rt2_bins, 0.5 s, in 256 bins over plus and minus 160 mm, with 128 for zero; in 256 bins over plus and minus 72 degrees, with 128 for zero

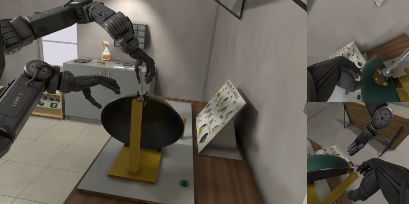R 478 115 302, 59 26 -76, 63 44 64, 57, tips 13 7 104, 18 75 106, 4 77 106, -10 77 102, -23 78 91. L 570 241 341, 0 0 -100, -91 -42 0, 12, tips 13 -27 105, 18 -52 105, 3 -52 105, -11 -52 102, -23 -54 92. Base. Camera 701 -532 538, -11 94 -33, 99 15 8

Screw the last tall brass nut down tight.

0 142 133 146 111 95 127 148 128 133 128 128 122 128 128 121 128 128 120 128 128 120 128 128 128 128 128 128 128 216 128 128 128 128 128 128 128 128 128 128 128 128 128 128 128 128 128 128
